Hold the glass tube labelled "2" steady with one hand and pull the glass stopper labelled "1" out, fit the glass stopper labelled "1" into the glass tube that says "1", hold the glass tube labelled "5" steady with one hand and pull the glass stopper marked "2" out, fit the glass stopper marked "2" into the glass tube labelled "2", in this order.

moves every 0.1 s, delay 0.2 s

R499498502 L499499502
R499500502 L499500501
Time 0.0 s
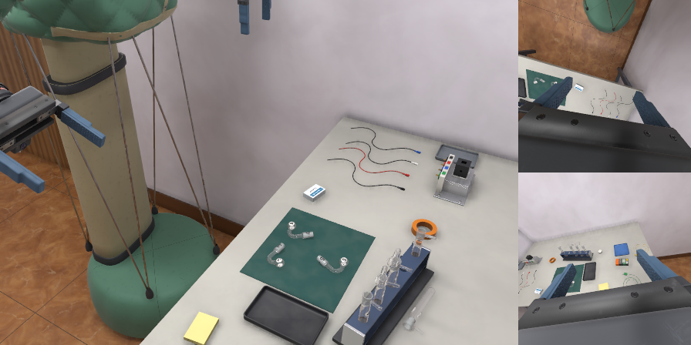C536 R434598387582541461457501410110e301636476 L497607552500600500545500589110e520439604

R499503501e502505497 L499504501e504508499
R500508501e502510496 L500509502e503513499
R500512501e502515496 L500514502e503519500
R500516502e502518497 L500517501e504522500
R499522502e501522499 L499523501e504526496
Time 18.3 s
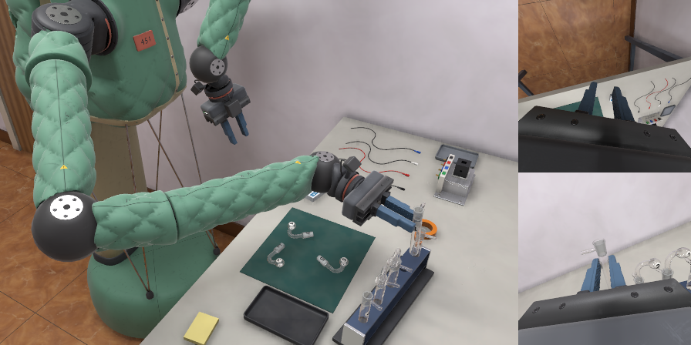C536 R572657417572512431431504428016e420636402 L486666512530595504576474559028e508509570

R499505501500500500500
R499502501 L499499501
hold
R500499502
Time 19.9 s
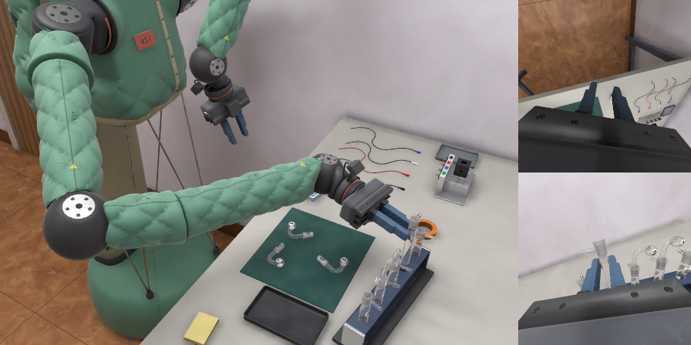C536 R572662418570514430429501430016e421638403 L486666512530595504576474559028e508509570

R501511501
R501514501
R500516501
R499515502
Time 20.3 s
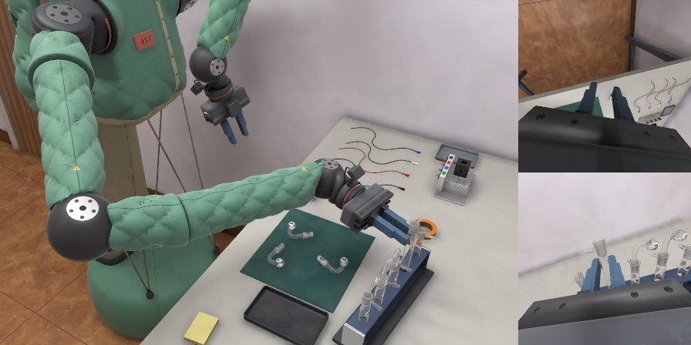C536 R572667418569514429428500430016e422640404 L486666512530595504576474559028e508509570

R498513502
R500503501500500501500
hold
R499497501
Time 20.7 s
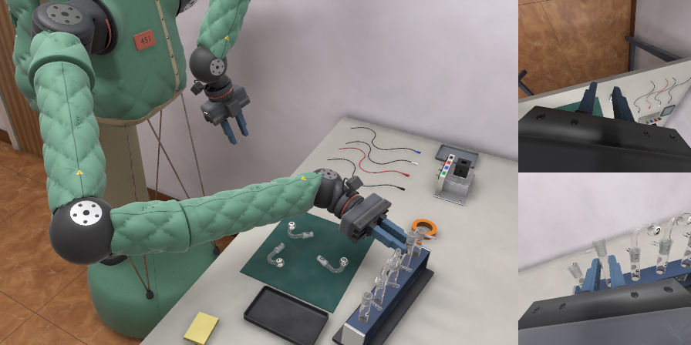C536 R572672418569514429428500430016e422642404 L486666512530595504576474559028e508509570

hold
R499504501
R499510501
R499514501
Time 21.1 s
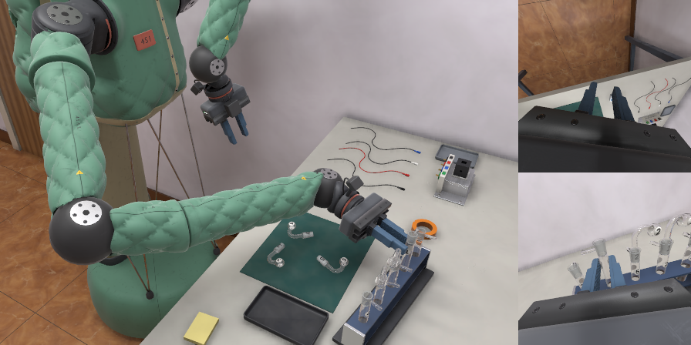C536 R572672418569514429428500430016e422642404 L486666512530595504576474559028e508509570

R499513501
R499510501
R499506501499500500510
R499502501500500500508
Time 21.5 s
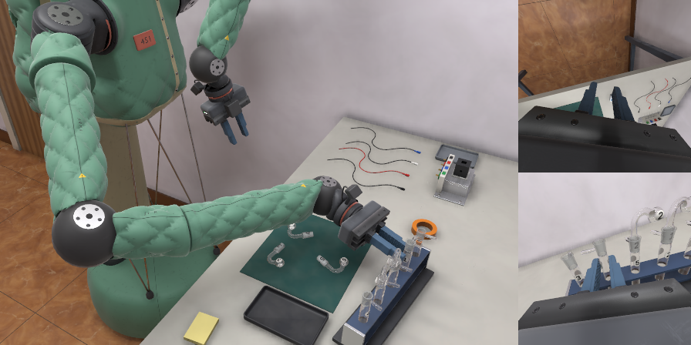C536 R572678418569513429428500430016e422645405 L486666512530595504576474559028e508509570

R499502501500500501500
hold
R499497502 L500497500500501500500
R492496509 L503489495503508499500
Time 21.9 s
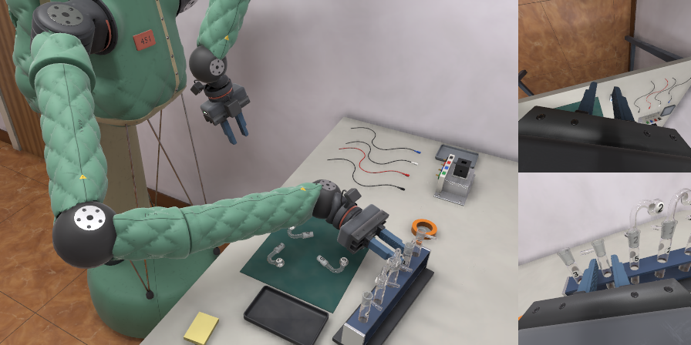C536 R572679418569514429428500430024e422646406 L486666512530595504576474559028e508509570

R484493515500499500500e494498497 L507479487506517499500
R480489515500493500500 L512469478510527498500e512503511
R482484509499485501500 L516463472513535498500e513505510
R486480501499479501500 L519460467516541497500e515507507
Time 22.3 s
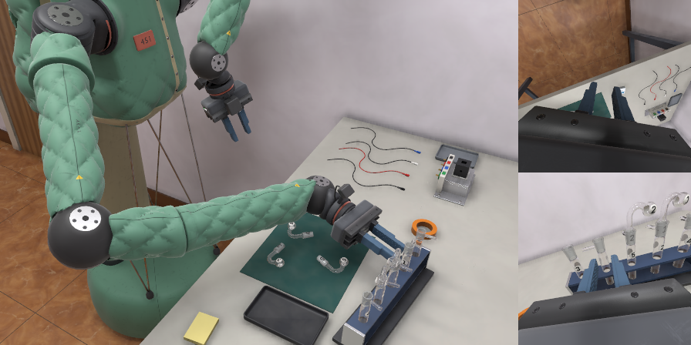C536 R567677422572514432431500427024e418644404 L489659507532595505587469539028e510508574

R490478497498475501500 L521463466516543497500e516511504
R494477496496473500500 L523467466517544497500e515513500
R495476496495472499500 L525471466517544496500e514514497
R497476498494472499500 L527476465515543495500e511514492
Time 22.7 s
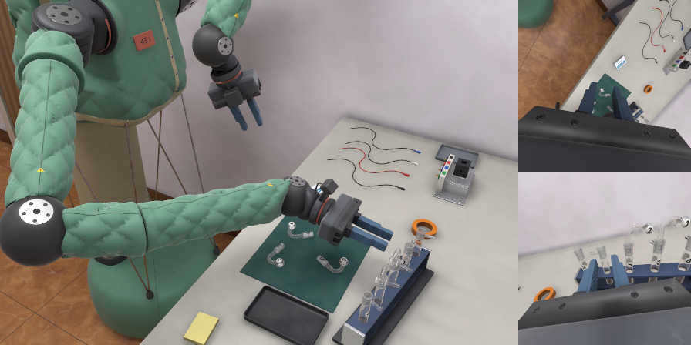C536 R563668422592512462463495407024e400634397 L499642490540592505587464467028e515510577

R497476497493473499500 L530481463513542493500e508514489
R498476497492473499500 L533485461512541490500e505514486
R498477496491472500500 L535492459511541488500e505516484
R497480495490473501500 L536500460509539488500e507519484
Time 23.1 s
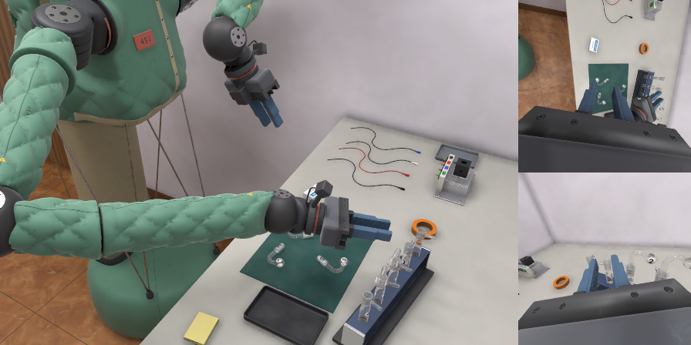C536 R562660420599509494495487401024e387627394 L511636476548588497554468422028e518514576

R496481491489473502500 L539506460509540489500e511522485
R495483487488474504500e500529506 L539512462509540489500e513525485
R494485485488475506500 L537517464508539489500e515527485
R493487483488477509500 L534520465508540488500e515529485
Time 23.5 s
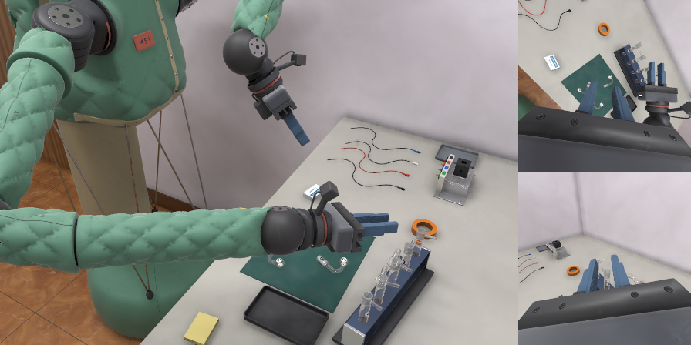C536 R561653416595515529532473409024e383634396 L526638458555581479498476403028e522520571

R492492481488478512500 L530521465509541488500e519534487
R492496479488481515500 L525522466509541488500e530546493
R492499479488483517500 L522523468507538488500e529547493
R492501479489486519500 L521526467498527487500e522547486
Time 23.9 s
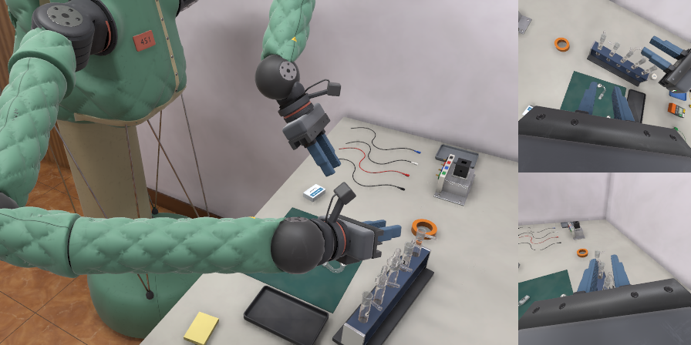C536 R557651406575539554565468432024e389628395 L540649441549576457437497422028e530532569

R491501478489488521500 L519527463487516486500
R491502479490490522500 L513530463481510486500
R491502481491492521500 L507531466479508486500
R493502485492493520500 L501532468479508486500
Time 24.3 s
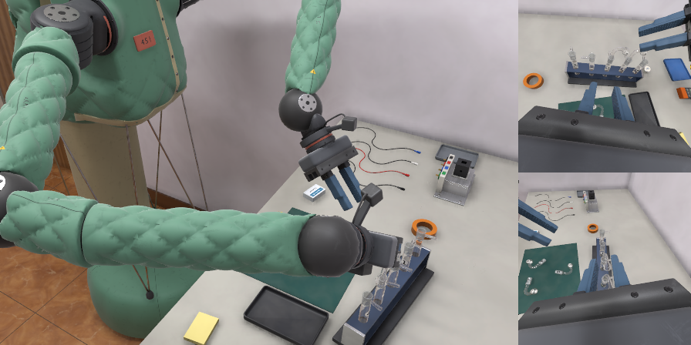C536 R554652397550565557583482448024e400619394 L548660426550558436421500438028e538550564

R494501487492494517500 L498531469478508485500
R495499491494496513500 L497529471479507486500
R496499494496497509500 L496524474482507488500
R497498497498498506500 L498515480488505493500e502564492
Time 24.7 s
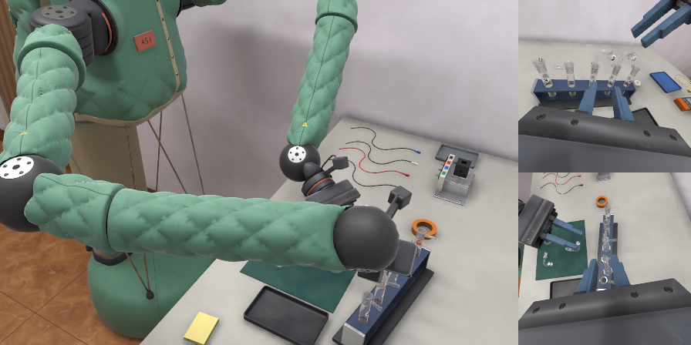C536 R552653391530579554589496455024e411612396 L549673413551527418415500447028e546582560

R498498500 L500508486494502497500e501547497
R499498501499500501500 L503503492e499530497
R499498501499500501500 L502500495
hold
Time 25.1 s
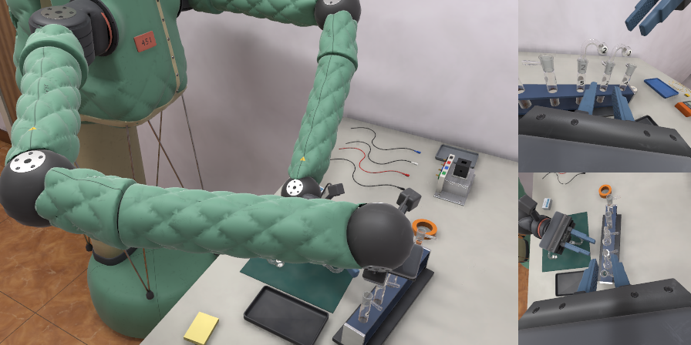C536 R551653390526580553590499456024e413611396 L549677407550518415414500449028e547598559

L499499499
hold
hold
hold
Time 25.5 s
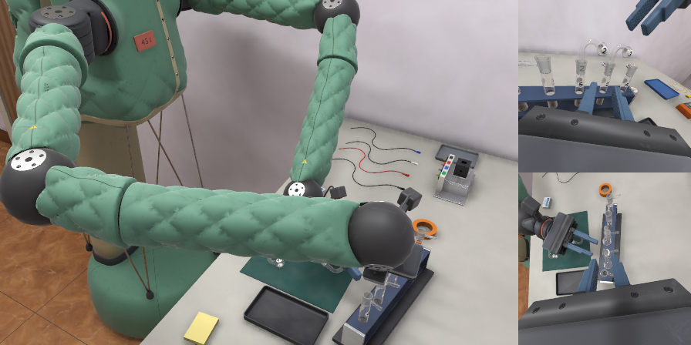C536 R551654390526581553590500457024e414611396 L550677406550518415414500449028e547599558

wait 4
R502505506500499500500 L503499494
R504513511500498500500 L507501486
R506519514500497500500 L510503481
R506519514500497500500 L511502481500500499500e489525486
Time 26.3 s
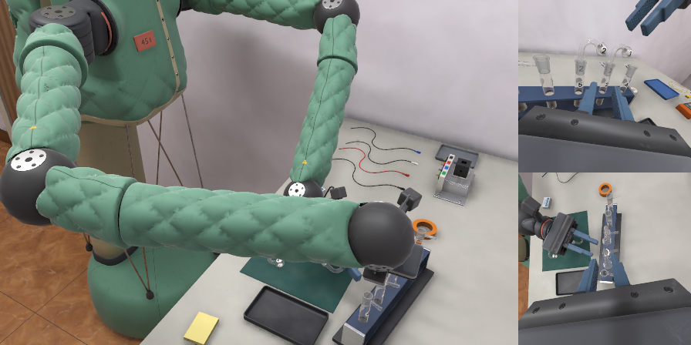C536 R552655392525581553590500457024e415612397 L551677404550518415414500449028e545601556

R505514512500497500500 L509501485e492528491
R503508510 L506501491e493525492
R501504507 L503499496e494518494
R500502504 L501498498
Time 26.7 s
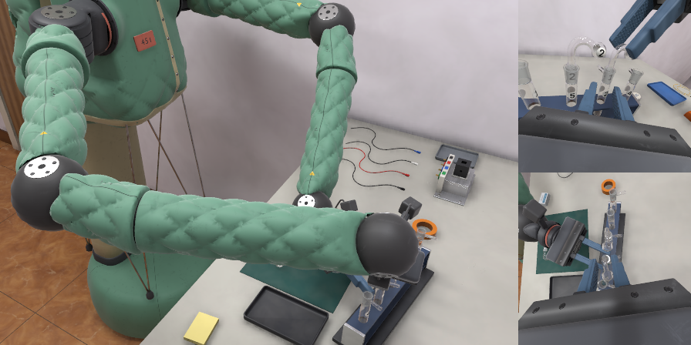C536 R554663396523581555592500461024e417615397 L555679396550518415414500449028e543608554

hold
hold
hold
R500498502500499500475 L500498501500500500472
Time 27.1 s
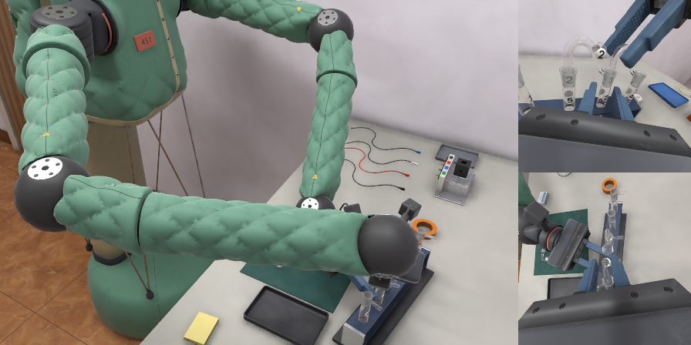C536 R555664397523581555592500461024e418615398 L555679395550518415414501449028e543609553

hold
R499498502500500500500
hold
hold
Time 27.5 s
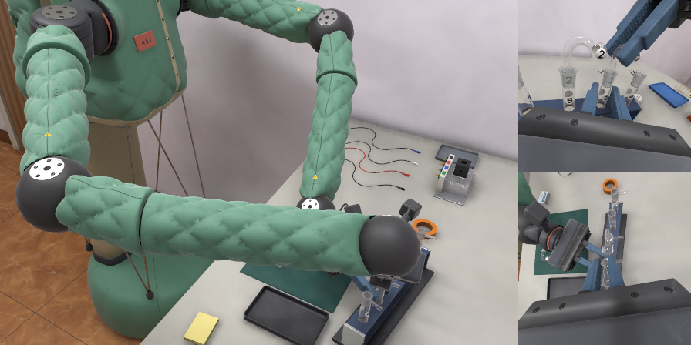C536 R555664397523581555592500462008e418616398 L556679395550518415414501449017e543609553

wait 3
R499495501
R499491501
R499485501
R499482501
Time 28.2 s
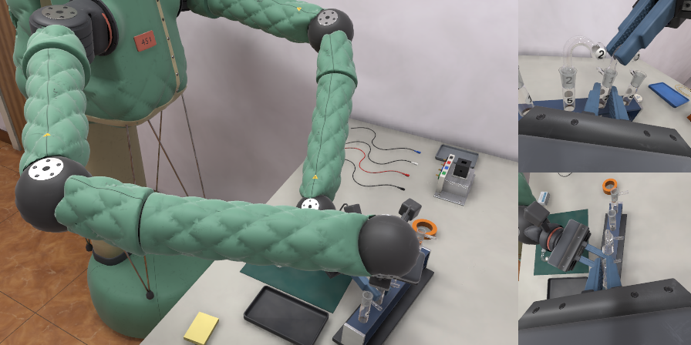C536 R555663397523580555592500462008e418615398 L556679395550518415414501449016e543609553

R499482501
R500485501
R500490502
R500494502
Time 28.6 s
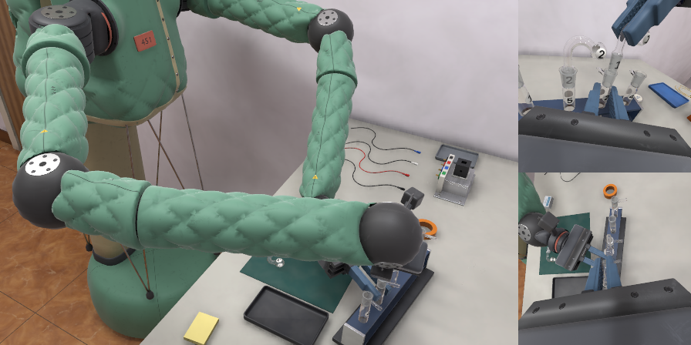C536 R554657397523581555592500462008e418613397 L556679395550518415414501449016e543609553

R499496501
R499497501
hold
hold
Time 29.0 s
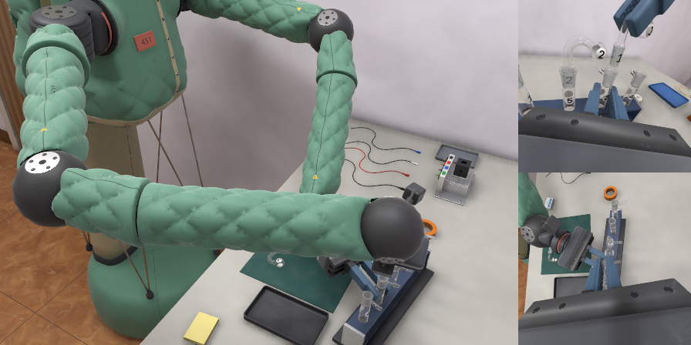C536 R554656397523581555592500462008e418613397 L556679395550518415414501449016e543609553

R499485503501501500500 L499498501500500500511
R501474506502503501500e509494503
R508471517503506502500e513493504
R517478530504508502500e518498506 L499498503
R525493539503509502500e523503507 L495497511
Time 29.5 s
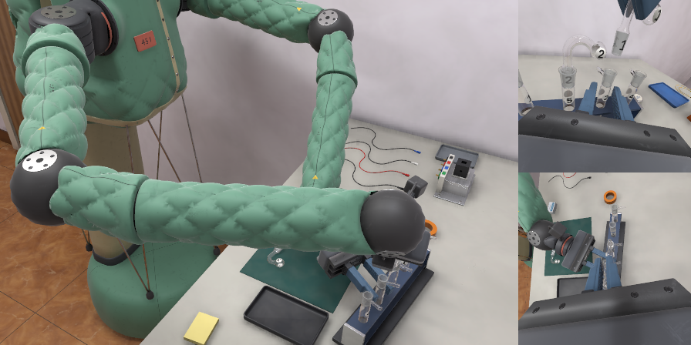C536 R555650398524580556591502459008e418609397 L555679395550518415414501449027e543609553

R529507541501509501500e525506508 L491495520
R529515536498508499500 L493495530
R526513526495506497500 L498492535
R516514515495504498500 L505496535
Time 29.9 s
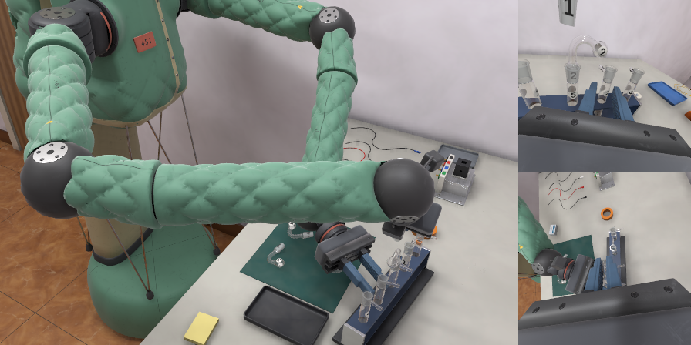C536 R566649414529579555585505448008e424610399 L553679400550518415414501449027e547606559

R508512508497502499500 L510495529499500499500e511500518
R502508502498501499500 L511496520
R499505501 L507497512
L504500508
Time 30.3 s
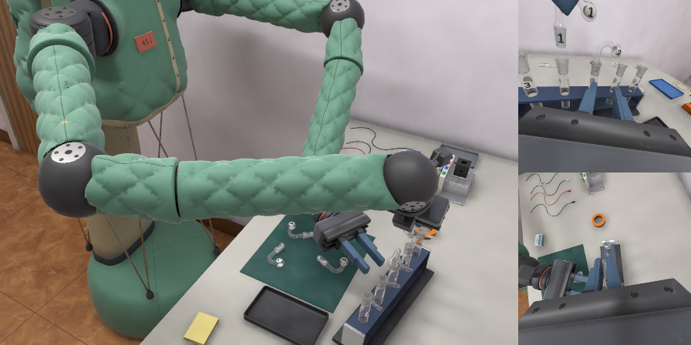C536 R572655419533581549582500443008e426610400 L556677413550517415414501449027e553603568

R499499501 L502498506
R500498501 L501498504
L501498503
hold
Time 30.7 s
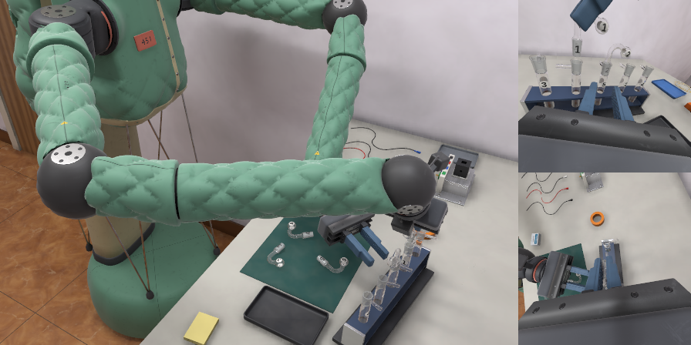C536 R572657419534581548582500443008e426611400 L558677416550517415414501449027e554603570

hold
hold
R499502501
R499506501
R499507501
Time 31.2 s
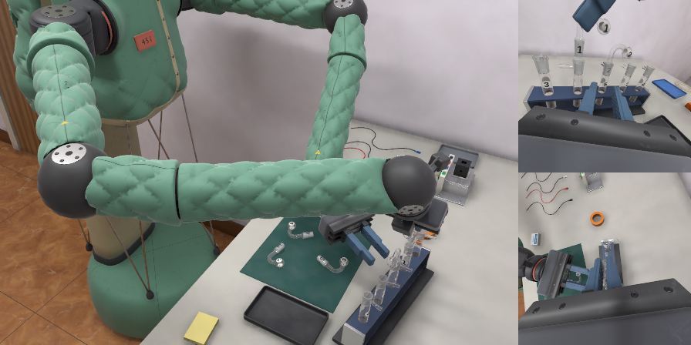C536 R572657419534581548582500443008e426611400 L558677416550517415414501449027e554603570

R500504502
hold
hold
R499498501
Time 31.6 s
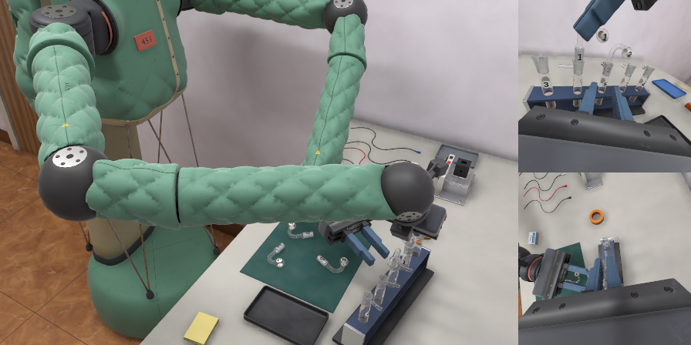C536 R572660419534581548582500443008e426612400 L558677416550517415414501449027e554603570

hold
R499499501
R499503502
R499507502
R500507501
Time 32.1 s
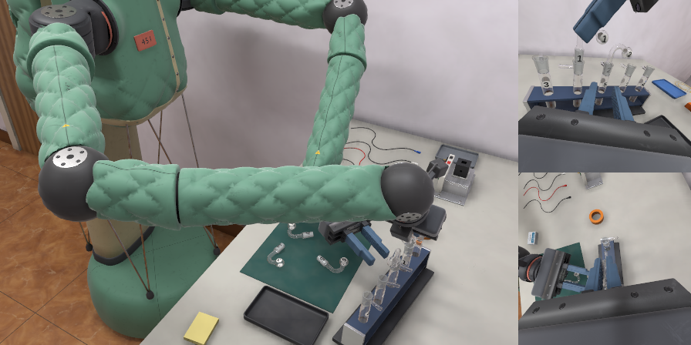C536 R572661419534581548582500443008e426613400 L558677416550517415414501449027e554603570

R500506501
R499505501
R499504502
R500504502
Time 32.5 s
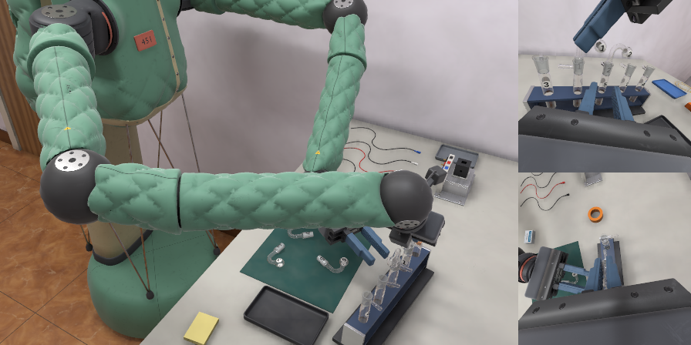C536 R572664418534581548582499443008e426614400 L558677416550517415414501449027e554603570

R500505502
R500506502
R500506502
hold
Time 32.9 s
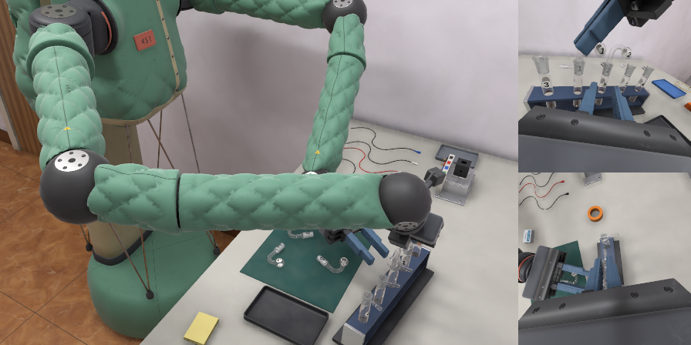C536 R572664418534581548582499443008e426615400 L558677416550517415414501449027e554603570

hold
R500503503
R500500503
R500498503
R500496503
hold
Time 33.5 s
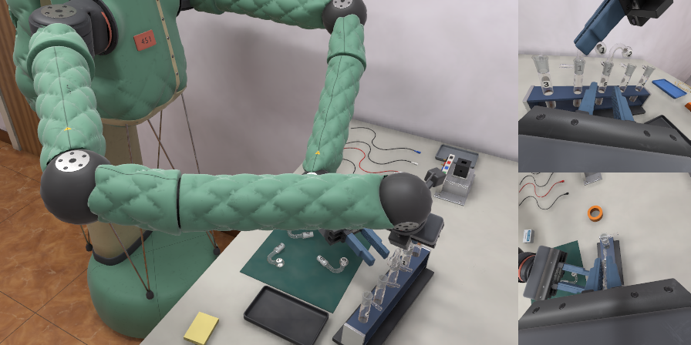C536 R572664418533581548582500443008e426615400 L558678416550517415414501449027e554604570

R499495502501500500500
hold
hold
hold
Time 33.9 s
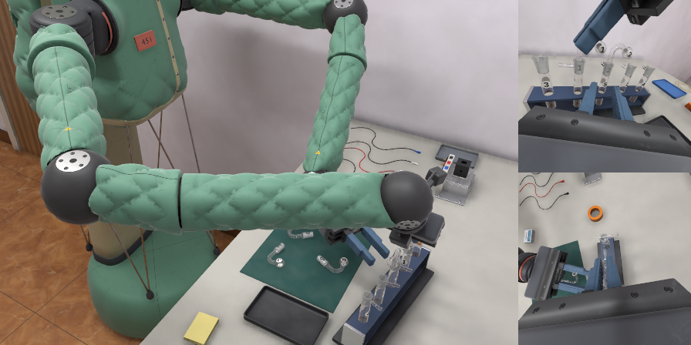C536 R572664418533581548582500443008e426614400 L558677416550517415414501449027e554603570

R500499502
R500500502500500500518
hold
R499499502
hold
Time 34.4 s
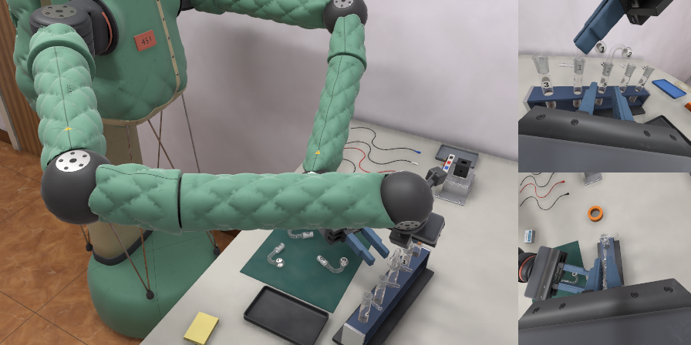C536 R572664418533581548582500443008e427614400 L558677416550517415414501449027e554603570

hold
hold
hold
hold
R496489496
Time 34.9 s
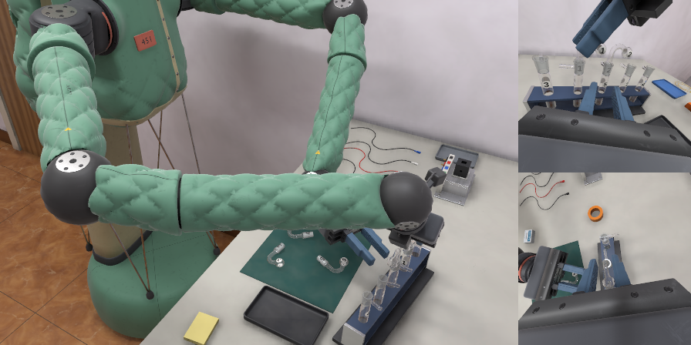C536 R572664419533581548582500443026e426615400 L558677416550517415414501449027e554603570

R491481489
R485476480500500499500
R481478475501499499500
R479483473501498500500
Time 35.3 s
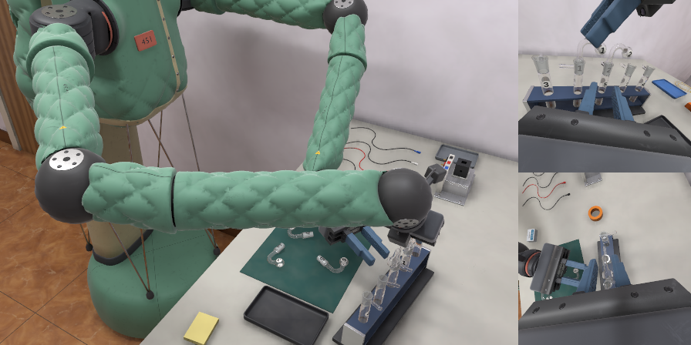C536 R569659414534581548582500443026e423613399 L558677416550517415414501449027e554603570

R480489476
R485496484500498500500 L500498501500500501500
R490498490
R494499496
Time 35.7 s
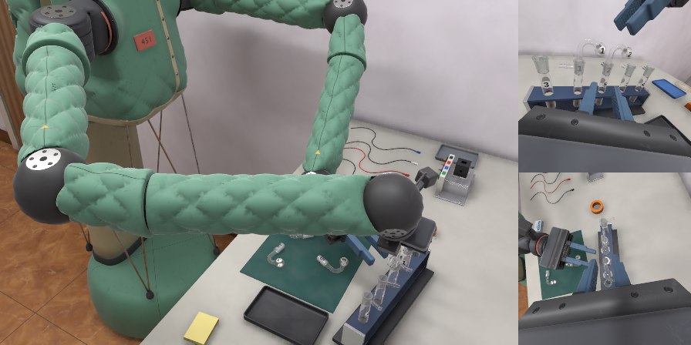C536 R561654404533580550584500445026e417612397 L558677416550517415414501449027e554603570

R496498498
R497498500
hold
R499498501
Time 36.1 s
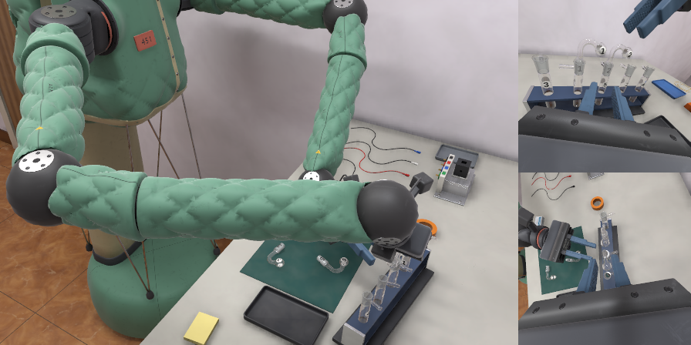C536 R559654402533580550584500446026e416612397 L558677416550517415414500449027e554603570

R499498501
hold
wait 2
R502505506 L504500494
R505512511499499501500 L509502487
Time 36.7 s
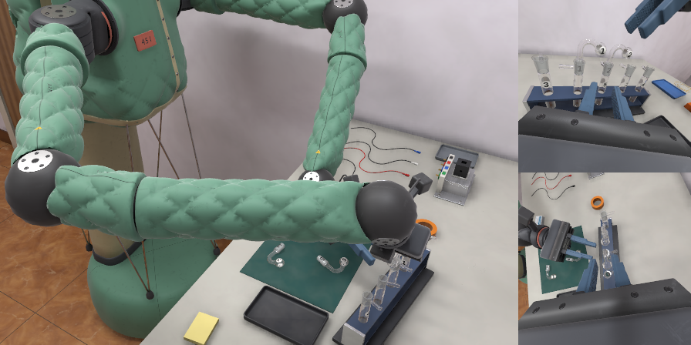C536 R559654402532580550584500446026e415612397 L558677416550518415414500449027e554603570

R507517513e519508506 L511503482
R508516513500498500500e520507506 L511503482
R505513511e516507505 L509502485
R503507508e514509505 L506500491
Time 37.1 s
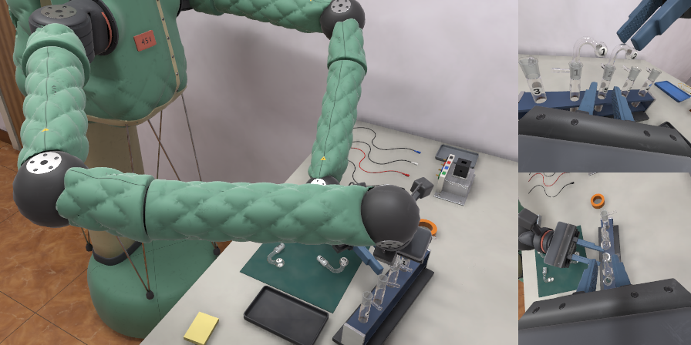C536 R563662406531581551585500448026e419613398 L563679408550518415414500449027e552606566

R501503506499500500500 L502498495500500499500
R501501504 L501498498
R500500503
hold
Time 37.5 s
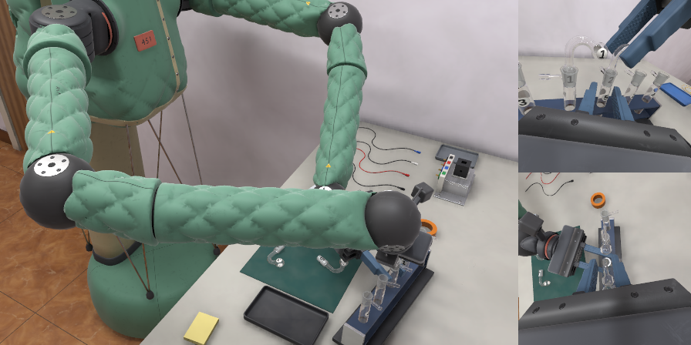C536 R563664408531581550585500448026e420614398 L564680405550517415414501449027e550608563

R500498501500500500474 L500498501500500500472
R500498501 L500498501
hold
hold
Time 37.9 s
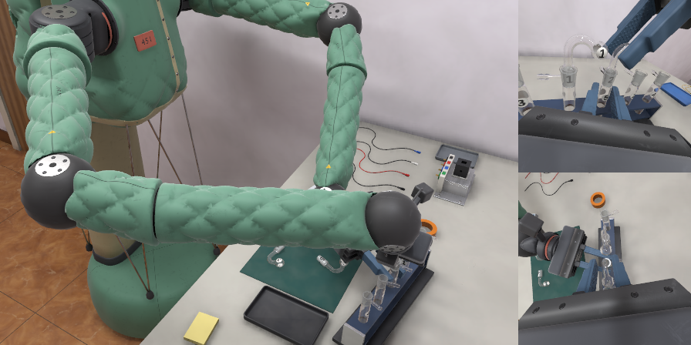C536 R563664408531581550585500448016e420615398 L565680405550517415414501449016e550608563

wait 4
R499495502
R499491502
R499484502
R499481501
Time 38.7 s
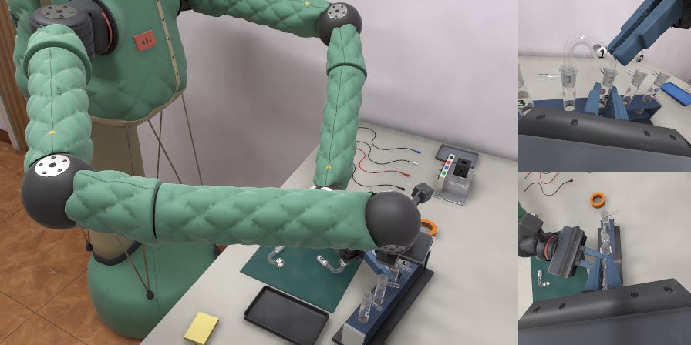C536 R563664408531581550585500448008e420614398 L564680405550517415414501449016e550608563

R499482501
R500487501
R500491502
R500494502
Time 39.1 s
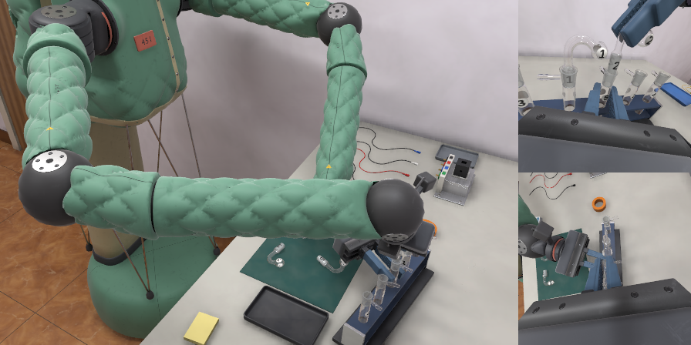C536 R563657408531581550585500448008e420612398 L565680405550517415414501449016e550608563

R499495501
hold
hold
hold
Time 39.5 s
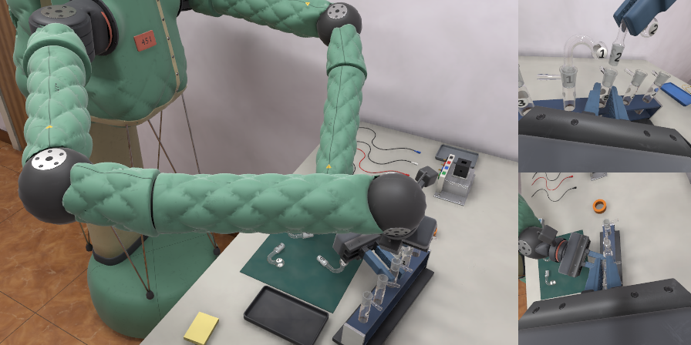C536 R563656408531581550585500448008e420612398 L565680405550517415414501449016e550608563

R493497493 L500498501500500500512
R486496485
R481496479501500500500
R482497480
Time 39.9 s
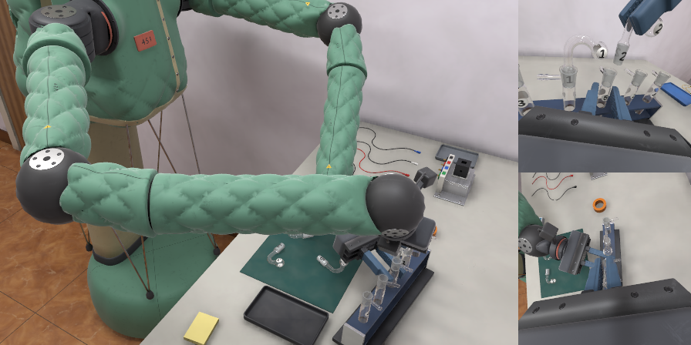C536 R561655405531581550585500448008e417612397 L565680405550518415414501449028e550608563

R487499485
R492500492500500501500
R496501498
R498501500
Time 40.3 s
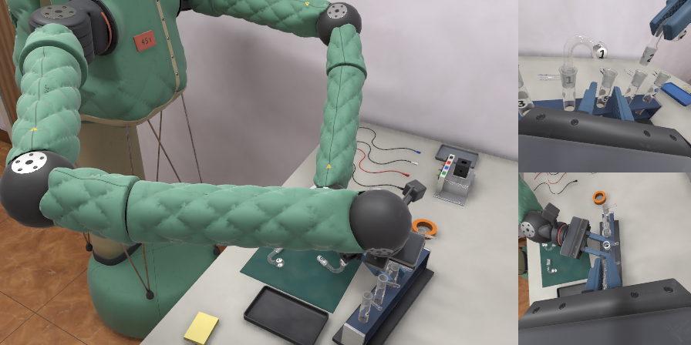C536 R555656398530580551585501448008e413612396 L565680405550518415414501449028e550608563

hold
R499499501
hold
hold
